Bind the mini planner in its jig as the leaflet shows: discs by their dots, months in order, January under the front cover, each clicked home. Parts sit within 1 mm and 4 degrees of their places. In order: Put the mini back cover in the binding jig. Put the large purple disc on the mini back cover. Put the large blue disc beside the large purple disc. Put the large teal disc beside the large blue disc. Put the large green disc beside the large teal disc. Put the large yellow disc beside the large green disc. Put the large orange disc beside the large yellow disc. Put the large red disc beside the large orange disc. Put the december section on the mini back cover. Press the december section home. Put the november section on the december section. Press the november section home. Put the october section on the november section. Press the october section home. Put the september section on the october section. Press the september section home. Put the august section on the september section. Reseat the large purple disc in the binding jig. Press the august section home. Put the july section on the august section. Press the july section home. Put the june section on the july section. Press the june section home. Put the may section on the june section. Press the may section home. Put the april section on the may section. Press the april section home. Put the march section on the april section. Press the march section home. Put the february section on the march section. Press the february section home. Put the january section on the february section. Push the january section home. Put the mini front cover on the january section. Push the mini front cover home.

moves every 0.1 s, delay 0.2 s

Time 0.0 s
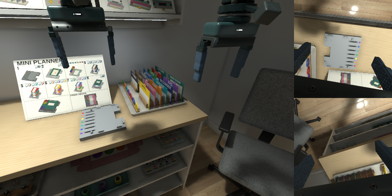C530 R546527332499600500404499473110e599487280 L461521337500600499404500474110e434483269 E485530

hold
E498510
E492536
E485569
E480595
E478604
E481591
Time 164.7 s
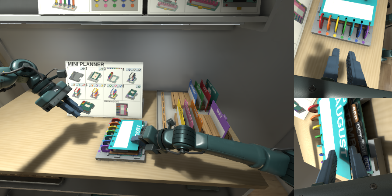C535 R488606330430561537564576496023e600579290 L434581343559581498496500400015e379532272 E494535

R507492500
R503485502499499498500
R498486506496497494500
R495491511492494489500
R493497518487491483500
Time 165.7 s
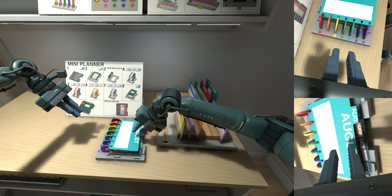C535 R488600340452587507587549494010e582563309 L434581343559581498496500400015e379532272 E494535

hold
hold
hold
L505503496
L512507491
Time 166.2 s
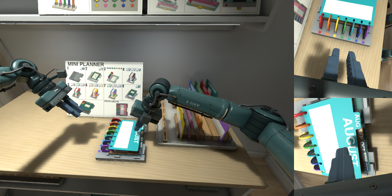C535 R488600341458591501591542495000e579561311 L434581343559581498496500400015e379532272 E494535

L521513484
L529518478500501500500
L534521474
L535522474
L534521475
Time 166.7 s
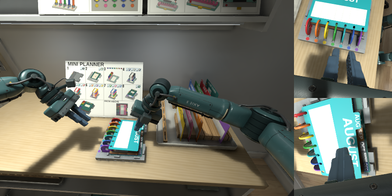C535 R488600341458591501591542495000e579561311 L447589334559581497495500400015e378534270 E494535

L530519477500501499500e502502503
L521512484
L512506491
L505503496
hold
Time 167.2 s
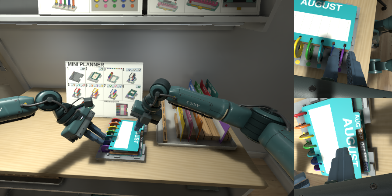C535 R488600341458591501591542495000e579561311 L460597324559581497494501400015e378536271 E494535

hold
L499506500
L499513500499500501500
L499520500
L499524500
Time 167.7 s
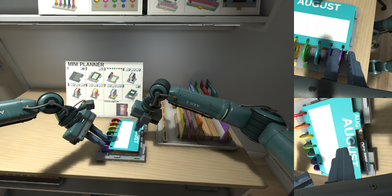C535 R488600341458591501591542495000e579561311 L460600324559581496494500400015e378537271 E494535

L500524500
L500520500
L500513500
L500506499
L500502499
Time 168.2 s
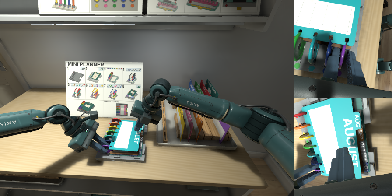C535 R488600341458591501591542495000e579561311 L460611323559581496494499400015e379542273 E494535

hold
L500500500500500500485
hold
hold
hold
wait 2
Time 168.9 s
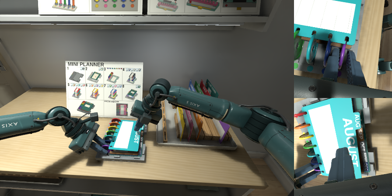C535 R488600341458591501591542495000e579561311 L460611323559581496494500400006e379542273 E494535

hold
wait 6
L499499500
L499498500
L500497500
L501496500
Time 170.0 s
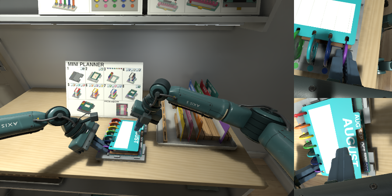C535 R488600341458591501591542495000e579561311 L460611323559581496494500400004e379542273 E494535

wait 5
L500500499
hold
hold
hold
hold
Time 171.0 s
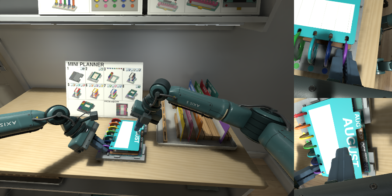C535 R488600341458591501591542495000e579561311 L460610323559581496494500400004e379541272 E494535

L500501500499501500500
L500502500
L500502500499500500500
L500502500499500500500
L500502501
L500501501499500500500
hold
